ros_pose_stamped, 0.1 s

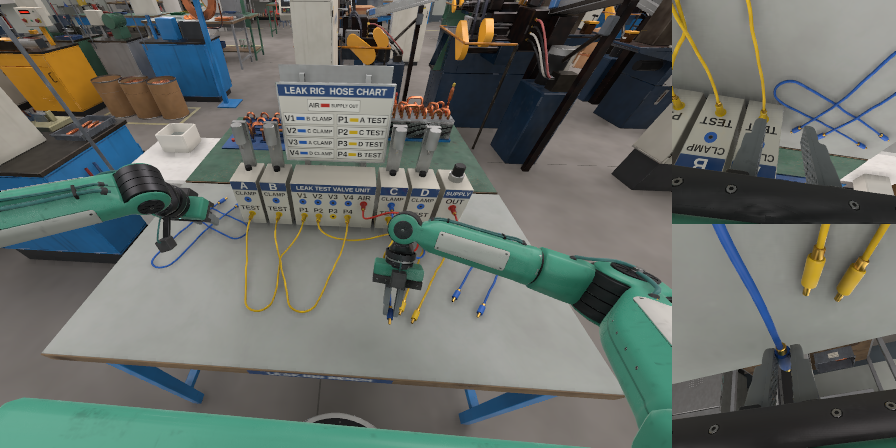R 419 -108 885, -56 8 -82, -14 -99 0, 14. L 573 377 1007, 50 -1 -87, 1 100 0, 35. Base. Camera 136 7 1461, 70 5 -71, 7 -100 0
right_pose: {position: {x: 0.4188, y: -0.1078, z: 0.8851}, orientation: {x: -0.952, y: 0.068, z: 0.297, w: 0.020}}
right_gripper: {position: 0.0135}
left_pose: {position: {x: 0.5733, y: 0.3769, z: 1.0072}, orientation: {x: 0.005, y: 0.966, z: -0.003, w: 0.259}}
left_gripper: {position: 0.0346}
base: {forward: 0.0000, left: 0.0000, turn_left: 0.000}

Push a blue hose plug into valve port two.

right_pose: {position: {x: 0.4470, y: -0.0811, z: 0.8941}, orientation: {x: -0.930, y: 0.218, z: 0.287, w: 0.069}}
right_gripper: {position: 0.0001}
left_pose: {position: {x: 0.5734, y: 0.3768, z: 1.0071}, orientation: {x: 0.005, y: 0.966, z: -0.002, w: 0.259}}
